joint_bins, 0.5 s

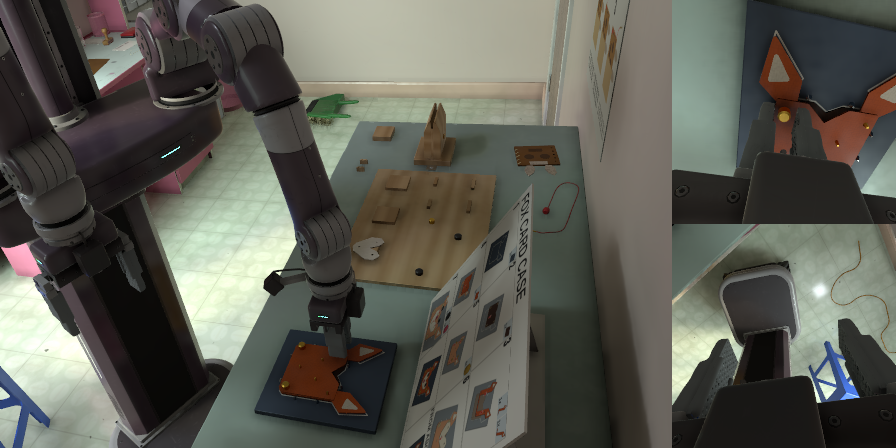R joints -5 7 32 131 0 10 5, 287 -169 221, 0 0 -100, 0 -100 0, 94. L joints -15 59 29 68 1 23 40, 486 76 41, 0 -1 -100, 43 -90 1, 19. Torso joints 803. Base. Camera 962 -363 746, -58 57 -59, 75 65 -11

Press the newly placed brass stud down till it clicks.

128 128 128 128 128 128 128 255 127 126 129 130 126 126 131 0 128 128 128 128
